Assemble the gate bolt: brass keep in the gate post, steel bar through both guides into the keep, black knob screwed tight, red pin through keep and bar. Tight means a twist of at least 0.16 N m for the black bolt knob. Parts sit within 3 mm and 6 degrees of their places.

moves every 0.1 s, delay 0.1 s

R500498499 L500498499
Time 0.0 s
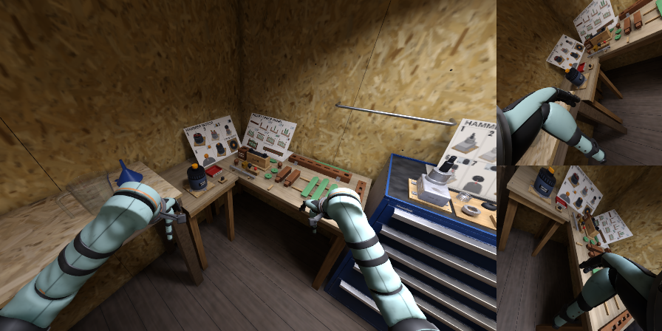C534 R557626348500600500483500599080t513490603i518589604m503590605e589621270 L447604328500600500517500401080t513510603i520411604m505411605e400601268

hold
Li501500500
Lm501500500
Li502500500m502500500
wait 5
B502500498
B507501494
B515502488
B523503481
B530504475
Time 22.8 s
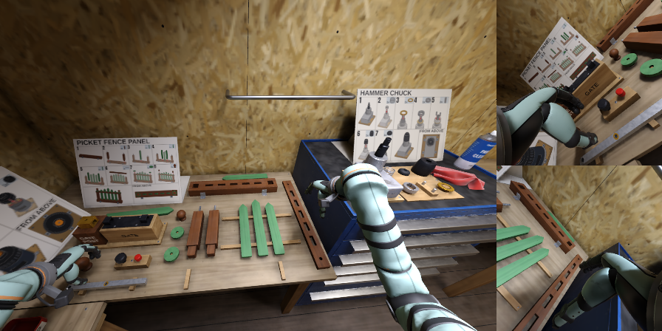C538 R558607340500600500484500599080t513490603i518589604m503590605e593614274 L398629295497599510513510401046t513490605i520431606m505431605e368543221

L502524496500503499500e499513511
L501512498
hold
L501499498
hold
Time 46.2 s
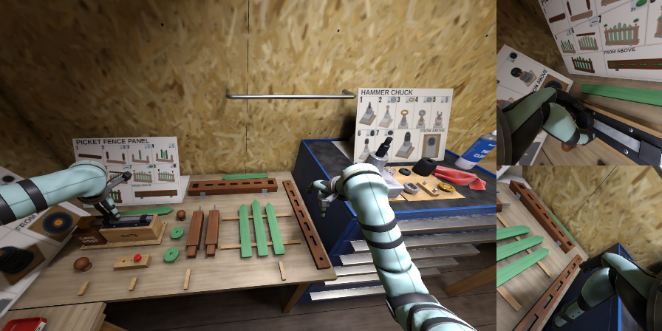C538 R558607339500600500484500599080t513490603i518589604m503590605e593614273 L391619335522598497596478482035t513484604i520437605m505437606e380554262

L500497497499459498500
L500497498499476499500
hold
hold
hold
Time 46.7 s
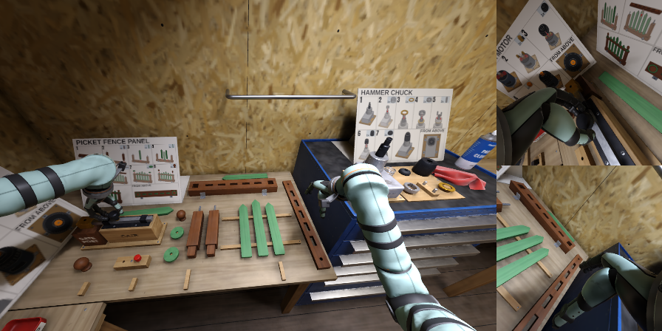C538 R558607339500600500484500599080t513490603i518589604m503590605e593614273 L391619335524597505595476520035t513484604i520437605m505437606e384552267

Lt500495500i500505500m501506500
hold
Lt500495500i500505500m500506499
Lt500496500i500505500m500506499
Lt500501500i500505500m500501500
Lt500499500i500501500
Lt500492498i499502499m500503498
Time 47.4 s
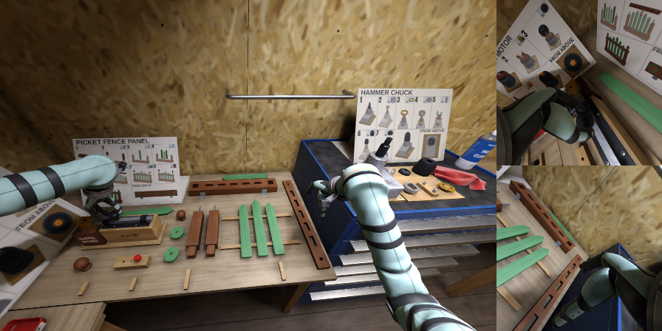C538 R558607339500600500484500599080t513490603i518589604m503590605e593614273 L391619335524597505595476520026t513481605i520443606m506442606e384552267

Lt501485496i499504498m499506497
L501498499500507500500t501487497
L500498499500521500500i499505499
L500498500500536500500
L500499501500549499500i499506499m500506498
L501499501501555499500t499487496i500507498m500507498
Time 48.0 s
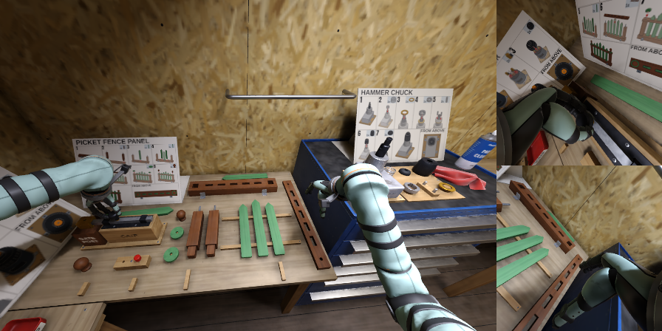C538 R558607339500600500484500599080t513490603i518589604m503590605e593614273 L391619335524597497597476490023t514479604i520443605m505443605e381553263

L501499500501557499500t499485496i500508498
L502499501500558499500t499484496m500508498
L503498501500558499500
L503498500501557499500
L503499499501557499500
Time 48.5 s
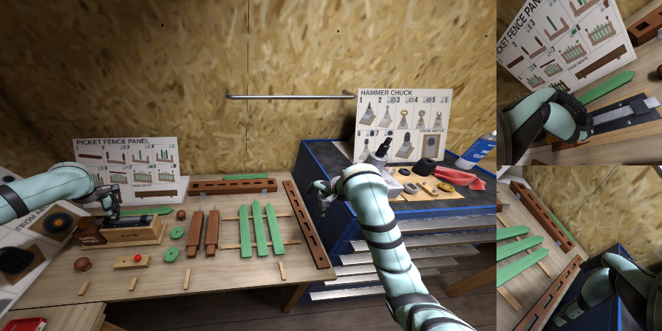C538 R558607340500600500484500599080t513490603i518589604m503590605e593614273 L391619335509597476537475411022t513478604i520444605m504443605e375557254

L503499499500557499500
L503499499500557499500
L503499498500558500500
L502499497500558500500
L502499497500557500500
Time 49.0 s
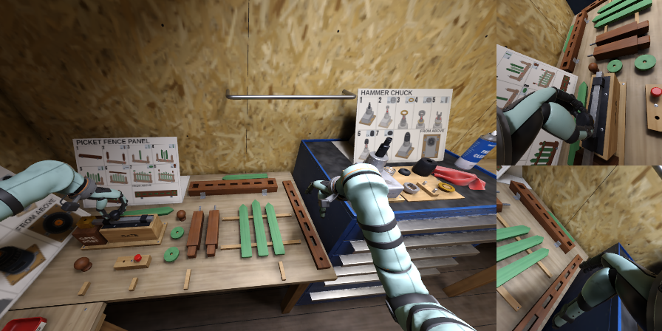C538 R558607340500600500484500599080t513490603i518589604m503590605e593614273 L392619335484597481438475425022t513478604i521444605m504444605e377563255

L502498497500557500500
L501498497500558500500
L501499497500558501500
L501498497500557501500e522497526
L500498497499557501500
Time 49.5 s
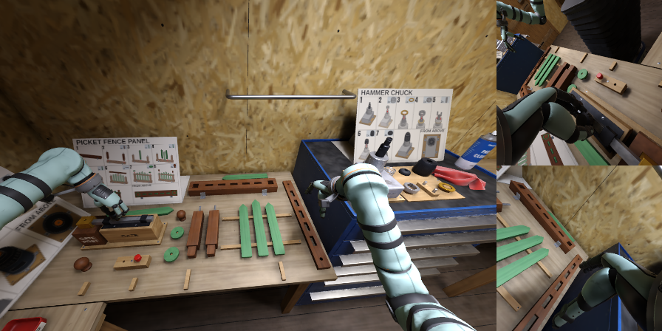C538 R558607339500600500484500599080t513490603i518589604m503590605e593614273 L392620334478597509408476530022t513479605i521444605m504444605e388567270

L499498497499558502500
L498498497500558502500
L498498498500557502500
L498498498500557502500e503502502
L497498499500557501500e498499498
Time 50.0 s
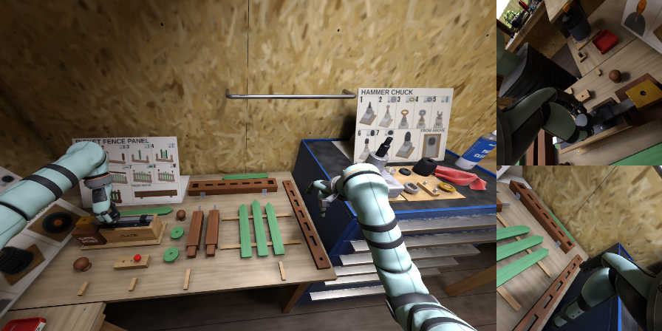C538 R558607339500600500484500599080t513490603i518589604m503590605e593614273 L391619334495597524474476593022t513479605i521444605m504444605e393567274

L497498499500557501500
L498499500500554501500
L499499500500546500500t498484495i498507498m501507497e494514490
L499498500500532500500
L499498499501515500500
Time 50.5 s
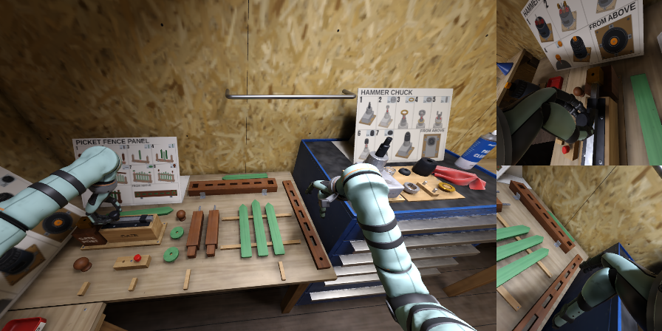C538 R558607339500600500484500599080t513490603i518589604m503590605e593614273 L391619334518597516570476567022t513478604i520444605m505444605e389572269

L500498499
hold
hold
Lt500492498i500503499m500504498
L500498499500497500500t501500500i500501500m500501500
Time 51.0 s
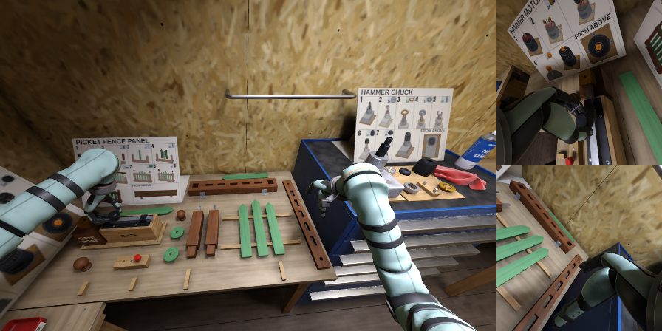C538 R558607339500600500484500599080t513490603i518589604m503590605e593614273 L391619334519597515575476562022t511478604i520444605m505443605e388572269

L501498498500485500500t500501500i500499500m500499500
L502498498500471500500t500501500i500498500m500498500
L502498498500458500500t500501500i500497500m500498500
L502498498500448500500t500502500i500497500m500497500
L503498498500444500500t501505500i500495500m500496500
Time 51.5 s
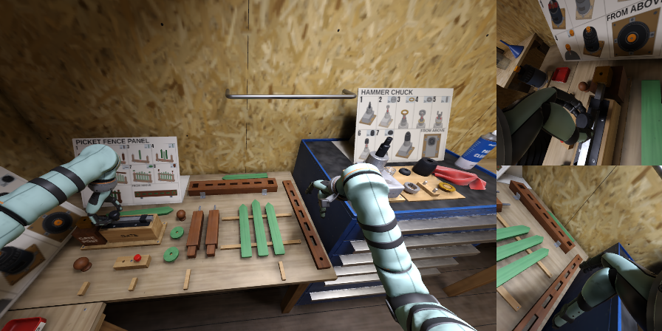C538 R558607339500600500484500599080t513490603i518589604m503590605e593614273 L391619334509597523535476591027t511481605i520441605m505441605e390567272

L503498498500443500500t501504500
L503498499500443500500t501502500
L502498500500443500500
L502498500500443500500
L502498500500444500500
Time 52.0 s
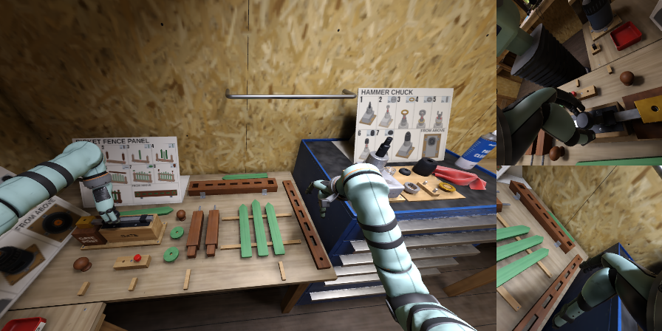C538 R558607339500600500484500599080t513490603i518589604m503590605e593614273 L392619334482597516428476565035t512485605i520437605m505437605e390563273

L501498500501444500500
L500499500501443500500
L500499501501443500500
L500499501501444500500
L499498501501444500500e484489478
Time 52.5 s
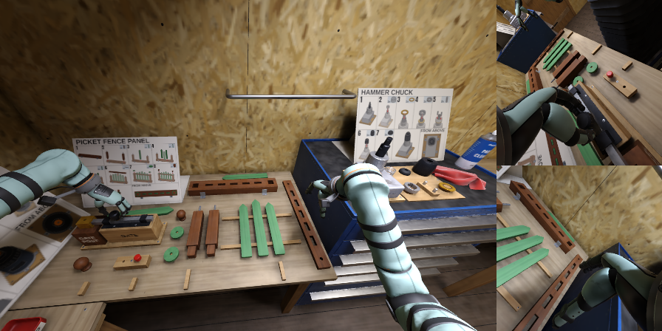C538 R558607339500600500484500599080t513490603i518589604m503590605e593614273 L392619335476597493406475476035t512485605i520437605m505437605e382562264

L499498500501443500500
L499498500501443500500
L499499500501444500500
L499499499501444500500
L498498499501443500500
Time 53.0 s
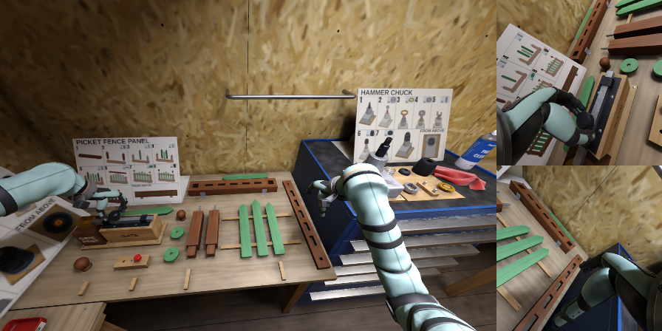C538 R558607339500600500484500599080t513490603i518589604m503590605e593614273 L391620335496597475487475404035t512485605i520437605m505437605e375553254

L498498499501443500500
L499498498501443500500e506489510
L499498497500443501500
L499498498500442501500
L499498498500442501500
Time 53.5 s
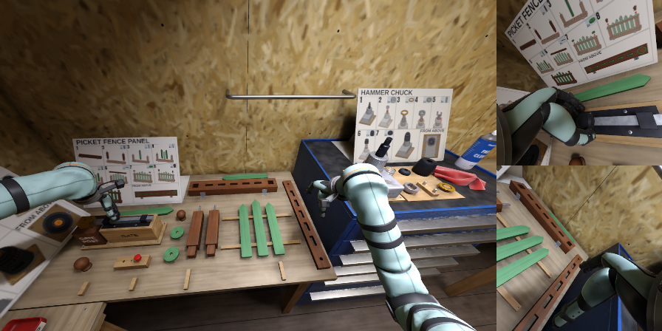C538 R558607339500600500484500599080t513490603i518589604m503590605e593614273 L391620335521597486579475444035t512485605i520437605m505437605e379548259

L499498497499444501500
L501498496499450501500
L501498497500459501500
L501498498500477500500
L501498498499493500500
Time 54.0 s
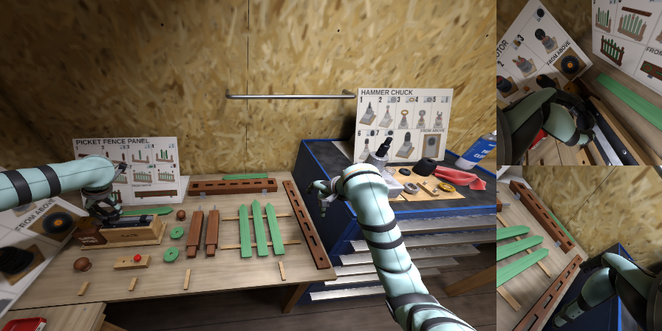C538 R558607339500600500484500599080t513490603i518589604m503590605e593614273 L390619335524597505595476517035t512485605i520437605m505437605e384546267

L501498498499499500500
hold
Lt500496500i500502500m500503500
Lt500494500i500505500m500505500
Li500504500m500505500
Lt501500500i500504500m500505500
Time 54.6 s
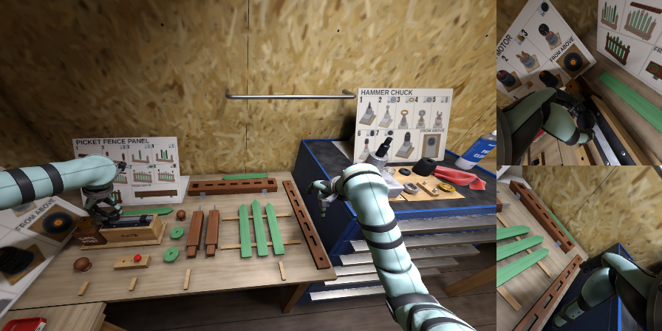C538 R558607339500600500484500599080t513490603i518589604m503590605e593614273 L391619334524597505595476520030t512482605i520439605m505439605e385546268

Li500504500m500505500
Lt500501500i500504500m500505500
Li500504500m500500499
Li500505500m500499500
Lt500495499i500501500m500503499
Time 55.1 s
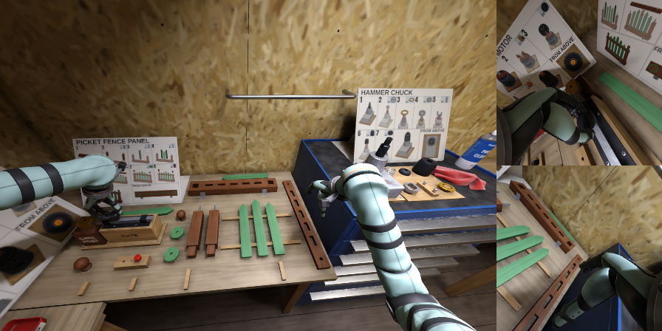C538 R558607339500600500484500599080t513490603i518589604m503590605e593614273 L391619334524597505595476520026t512483605i521445606m505444605e385546268

Lt501489498i499503499m500506499
L501499499500502500500t501489498
L501499500500514500500t501489497i499505498m500506498
L500499501500529500500t501489498
L500499501500543500500e488502484
L501499501501553499500t500488498
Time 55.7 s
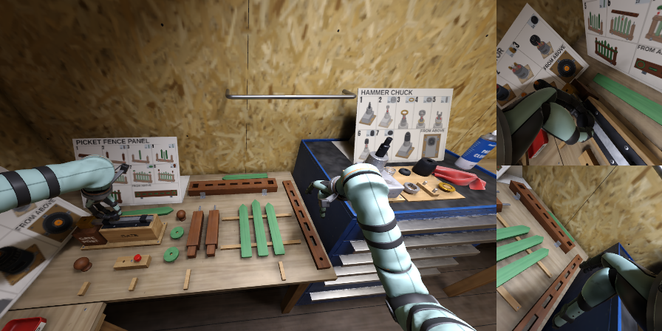C538 R558607339500600500484500599080t513490603i518589604m503590605e593614273 L391619335524597499597476499023t513481604i520445605m506446605e383547266

L502499501500556499500t500487497i499505499m499506498
L502499501500557499500t500486496i499506498m499507497
L502499500500557499500t500484496i499507498m500508497
L502499499501557499500i499508498m500508497
L503498499501557499500
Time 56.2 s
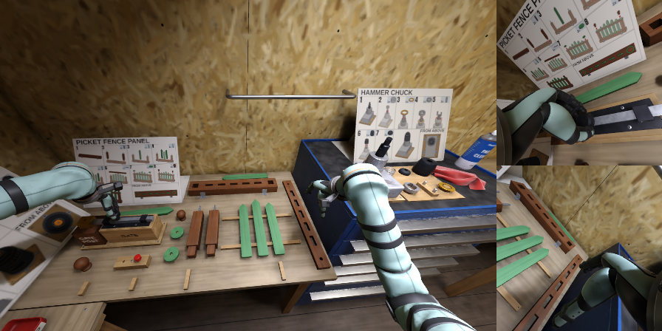C538 R558607339500600500484500599080t513490603i518589604m503590605e593614273 L391619335509597477537475411022t513480604i520445605m505446605e376551254

L503498499500557499500
L503499499500557499500
L503499498500557499500
L502499497500557499500e510514517
L502499497500558499500
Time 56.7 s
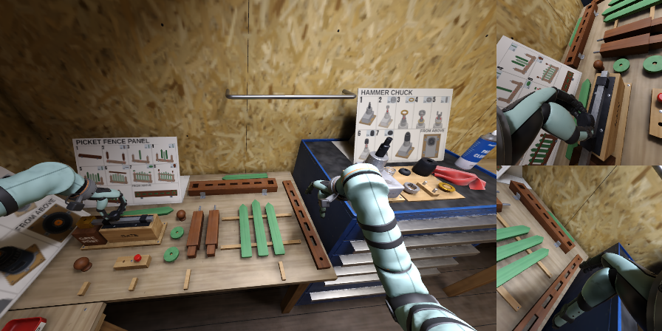C538 R558607339500600500484500599080t513490603i518589604m503590605e593614273 L391620335484597481438475425022t514480604i520445605m505446605e377558257

L502498497500558500500
L502498497499557500500
L501498497499557500500
L500498496500557501500
L500498496500557501500
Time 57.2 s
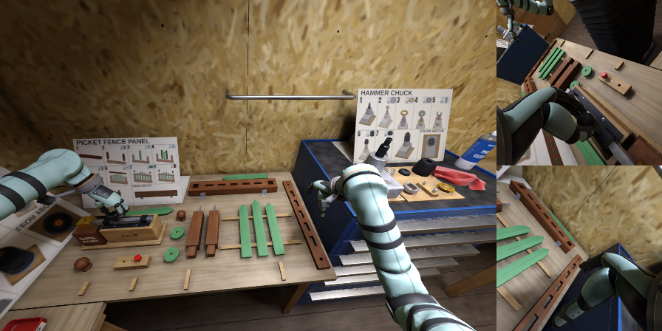C538 R558607340500600500484500599080t513490603i518589604m503590605e593614273 L392620335476597503403476510022t514480604i520445605m505446605e385563267

L499499497499557501500
L499498497499558501500t498485496e517499517
L498498498500558501500
L498498498500557501500
L498498499500557501500
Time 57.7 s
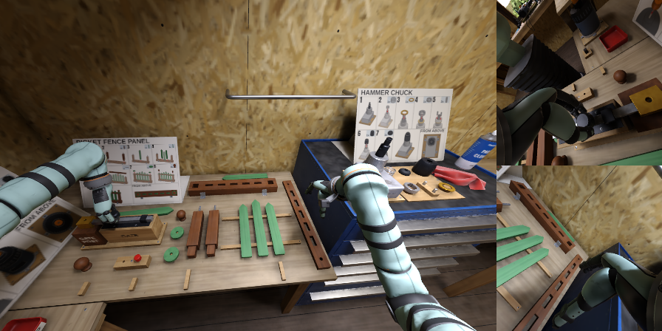C538 R558607339500600500484500599080t513490603i518589604m503590605e593614273 L391620334495597524474476593022t513480604i520445605m505445605e392564274

L498499500500557501500
L499498500500556501500
L499498500500550501500
L499499501500541501500
L500498500501524500500
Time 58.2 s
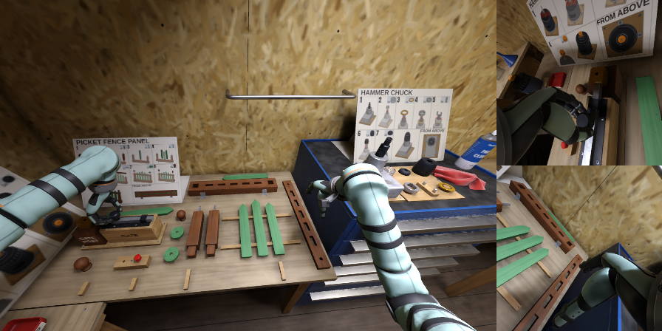C538 R558607339500600500484500599080t513490603i518589604m503590605e593614273 L391620334515597519560476576022t512480604i520445605m505445605e390569271

hold
hold
hold
Lt500492498i499504499m500505498
L501498499500497500500t500501500i500501500m500501500
L501498499500485500500i500499500m500499500
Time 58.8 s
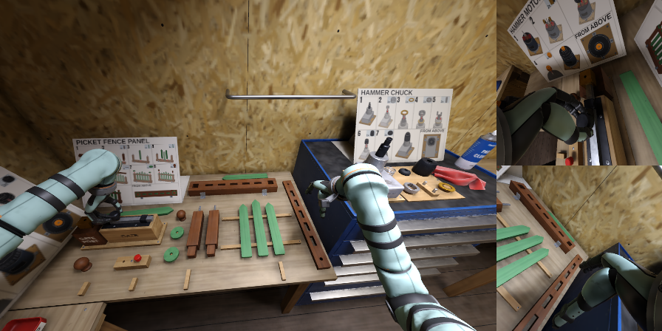C538 R558607339500600500484500599080t513490603i518589604m503590605e593614273 L391620334519597516574476562022t511480604i520445605m505445605e389572269

L502498498500471500500t500501500i500498500m500498500
L502498498500458500500t500501500i500497500m500498500
L503498498500448500500t501502500i500497500m500498500
L503498498500444500500t501505500i500495500m500494500
L502498499500443500500t501503500m500494500
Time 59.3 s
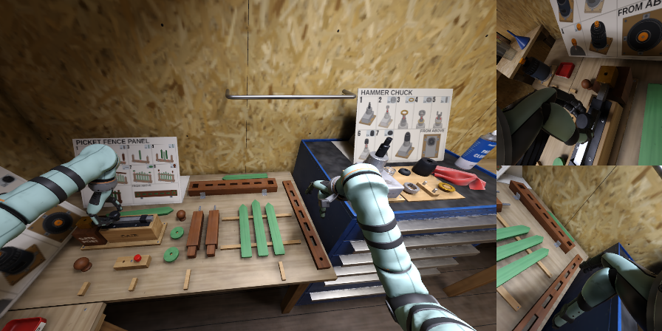C538 R558607339500600500484500599080t513490603i518589604m503590605e593614273 L391620334506597523524476594028t511482604i520442605m505442606e391566273

L502498499500443500500i500497500m500496500
L503498499500444501500t501500500
L502498500500444500500i500499500
L501498500501443500500
L501499500501443500500
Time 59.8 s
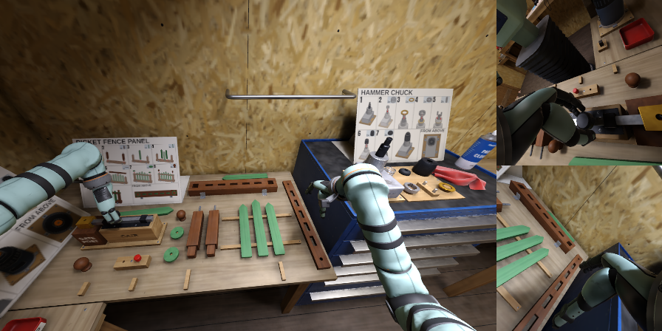C538 R558607339500600500484500599080t513490603i518589604m503590605e593614273 L392620334480597514421476557035t513485604i520437605m505437606e389563271

L501499500500444500500
L500498501500444500500
L500498501501443500500e481492477
L499499501501443500500
L499499500501443500500
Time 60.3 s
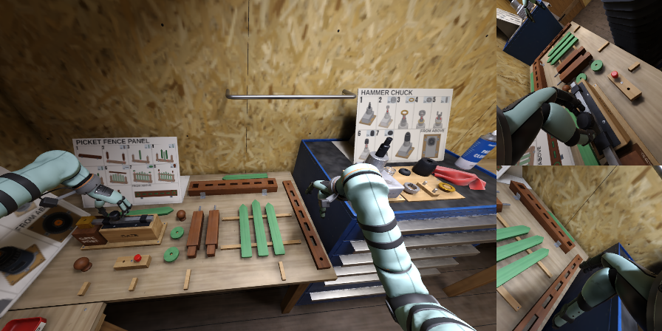C538 R558607339500600500484500599080t513490603i518589604m503590605e593614273 L392619335476597491409475466036t513485604i520437605m505437606e381561262

L499498500501443500500
L498498499501444500500
L498499499501444500500
L499499499501443501500e501484501
L499498499501443501500
